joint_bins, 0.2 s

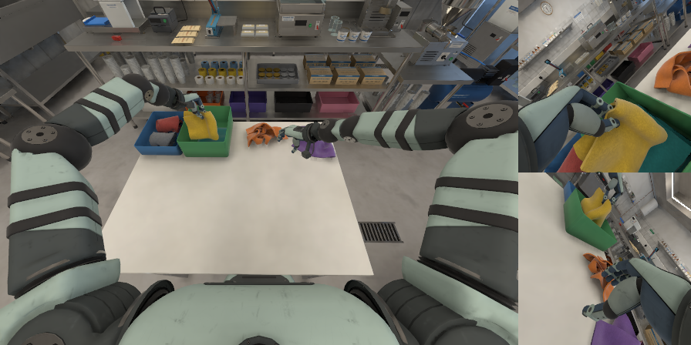R joints 119 29 32 94 -1 -4 -63, 599 -109 903, 15 15 -98, 69 69 21, 59, tips 12 4 104, 18 75 105, 4 76 105, -10 76 102. L joints 106 34 66 58 36 -15 -60, 706 229 966, 8 -24 -97, -97 19 -13, 2, tips 15 -27 105, 23 -41 105, 5 -43 106, -11 -40 103. Torso joints 691. Base. Head 0 56. Camera 127 0 1412, 56 0 -83, 0 -100 0

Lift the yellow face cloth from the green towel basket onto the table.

128 128 128 128 128 128 128 188 128 128 128 128 128 128 128 128 128 128 128 128 137 133 128 136 128 130 127 0 128 128 128 128 128 128 128 128 128 128 128 128 128 128 128 128 128 128
